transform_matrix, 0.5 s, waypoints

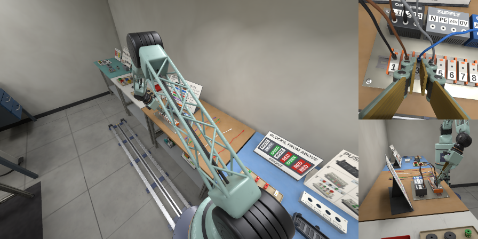R 966 18 79, 18 -50 -85, -93 -36 2, 8. Base. Head -20 44. Camera 56 182 861, 68 -25 -70, -34 -94 0
matrix: 0.314 -0.933 0.176 0.966 -0.789 -0.359 -0.498 0.018 0.528 0.017 -0.849 0.079; gripper: 0.008
base: 0.000 0.000 0.000
head: -0.351 0.769

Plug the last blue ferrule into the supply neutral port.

matrix: 0.318 -0.933 0.169 0.966 -0.800 -0.360 -0.480 0.018 0.509 0.018 -0.861 0.080; gripper: 0.018
